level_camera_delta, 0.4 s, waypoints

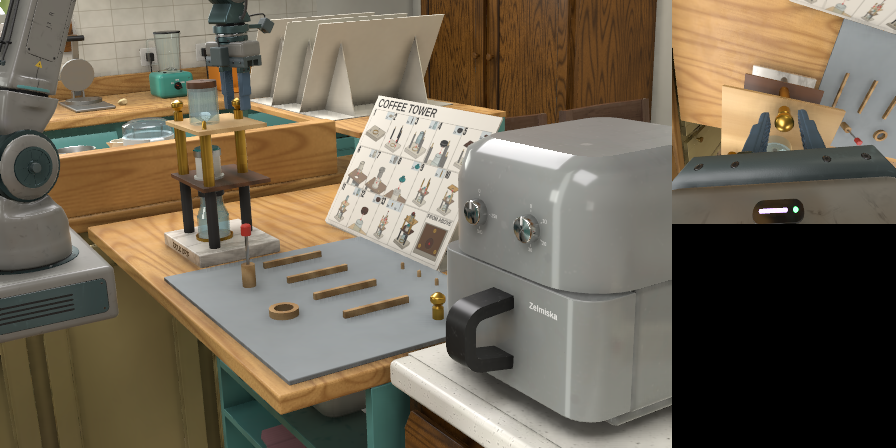R -206 242 1755, 1 100 0, 74 -1 -67, 35. Base. Camera 1422, -1 27 96, 100 5 0

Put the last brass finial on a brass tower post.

R502472497 B500500500
